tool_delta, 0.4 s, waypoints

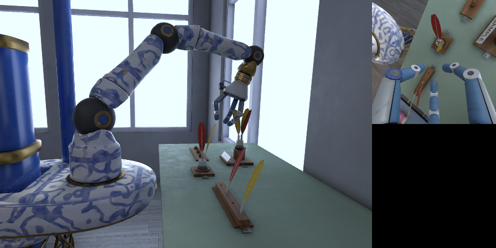R 146 120 882, -38 93 -2, 92 38 11, 41, tips 0 -29 146, 24 14 146, -25 14 146. Base. Camera 345, 0 16 99, 100 -2 0

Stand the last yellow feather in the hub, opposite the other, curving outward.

R338521498503499501501t500500500i500500500m500501500
